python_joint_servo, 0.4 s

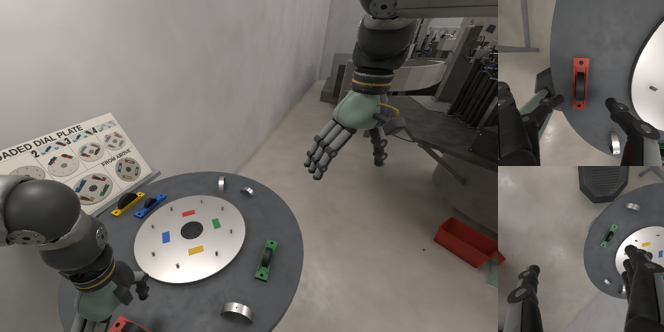R joints -23 147 43 99 -84 50 45, 483 -283 342, 0 0 -100, 0 100 0, 126, tips 0 -75 145, 23 74 147, 0 74 147, -23 74 147. L joints 126 42 -123 135 -66 13 -33, 388 193 87, 0 0 -100, 85 -53 0, 64, tips 0 48 145, 23 -102 130, 0 -34 147, -23 -102 130. Torso joints 687. Base. Camera 142 -16 584, 82 -15 -55, -18 -98 0
right.servo_j([-0.402, 2.557, 0.752, 1.734, -1.464, 0.873, 0.794])
right.gripper.move(0.126)
right.move_thumb(0.000, -0.075, 0.145)
right.move_index(0.023, 0.074, 0.147)
right.move_middle(0.000, 0.074, 0.147)
right.move_ring(-0.023, 0.074, 0.147)
left.servo_j([2.200, 0.729, -2.152, 2.359, -1.155, 0.229, -0.583])
left.gripper.move(0.064)
left.move_thumb(0.000, 0.048, 0.145)
left.move_index(0.023, -0.102, 0.130)
left.move_middle(0.000, -0.034, 0.147)
left.move_ring(-0.023, -0.102, 0.130)
torso.move(0.687)
base.move(0.000, 0.000, 0.000)

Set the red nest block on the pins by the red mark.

right.servo_j([-0.403, 2.556, 0.753, 1.735, -1.464, 0.872, 0.795])
left.servo_j([2.190, 0.729, -2.162, 2.365, -1.146, 0.202, -0.553])
left.gripper.move(0.039)
left.move_thumb(0.000, 0.033, 0.145)
left.move_middle(0.000, -0.022, 0.147)
